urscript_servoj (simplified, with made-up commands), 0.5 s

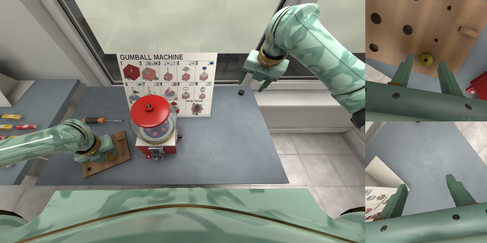R joints 74 47 -55 109 118 -139 -46, 517 -267 221, 18 -9 -98, -51 -86 -1, 69. L joints 40 76 -67 137 82 -93 -60, 292 304 44, 0 1 -100, 49 -87 -1, 44. Torso joints 279. Base. Head 0 60. Camera 158 0 557, 50 0 -86, -1 -100 0
right: servoj([1.2927, 0.8141, -0.9524, 1.8976, 2.0672, -2.4187, -0.8058])
right: rq_move(94)
left: servoj([0.7056, 1.3195, -1.1624, 2.3976, 1.4393, -1.6167, -1.0443])
left: rq_move(152)
set_torso([0.279])
set_base([0.000, 0.000, 0.0000])
set_head([-0.0070, 1.0421])

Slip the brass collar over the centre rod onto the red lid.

left: servoj([0.6798, 1.3000, -1.1758, 2.3670, 1.3900, -1.5872, -1.0629])
set_base([0.000, 0.000, -0.0001])
